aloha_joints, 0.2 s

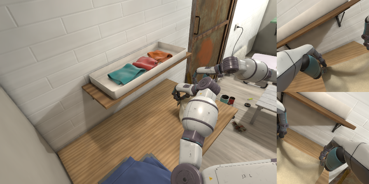R joints 89 31 -55 111 30 -77 53, 801 6 170, 23 15 -96, 95 19 26, 0, tips 22 53 151, 33 68 154, 5 69 154. L joints 82 49 -48 124 24 -91 72, 755 215 174, 28 -2 -96, -91 -31 -26, 0, tips 25 -53 151, 33 -71 155, 6 -66 153. Torso joints 375. Base. Camera 216 791 844, 70 -36 -61, -53 -84 -11
[1.437, 0.856, -0.845, 2.157, 0.419, -1.595, 1.254, 0.00, 0.025, -0.053, 0.151, 0.033, -0.071, 0.155, 0.006, -0.066, 0.153, 1.552, 0.543, -0.962, 1.941, 0.523, -1.347, 0.926, 0.00, 0.022, 0.053, 0.151, 0.033, 0.068, 0.154, 0.005, 0.069, 0.154, 0.375, 0.000, 0.000, 0.000]

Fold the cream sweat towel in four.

[1.432, 0.848, -0.850, 2.115, 0.414, -1.557, 1.247, 0.00, 0.025, -0.079, 0.139, 0.029, -0.049, 0.145, 0.007, -0.058, 0.150, 1.550, 0.528, -0.967, 1.894, 0.522, -1.316, 0.911, 0.00, 0.026, 0.078, 0.139, 0.029, 0.049, 0.145, 0.006, 0.061, 0.150, 0.374, 0.000, 0.000, 0.000]
